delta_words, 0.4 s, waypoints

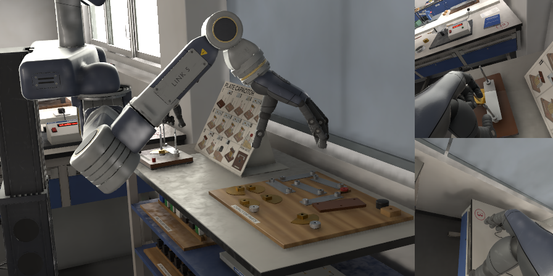R 135 292 1131, 0 100 0, 100 0 -4, 96, tips 15 -12 123, 21 106 124, 4 106 125, -13 107 122, -28 104 102. L -137 513 2265, 22 96 18, 61 0 -79, 19, tips 17 -23 107, 17 -71 108, 6 -43 74, -10 -40 66, -21 -39 60. Base. Camera 651, -1 24 97, 100 5 0

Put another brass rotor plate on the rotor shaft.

R right 0t500500500 L right 93 up 11 near 106 cw 27 close 1t500500500i500500500m500500500r500500500l500500500 B500500500
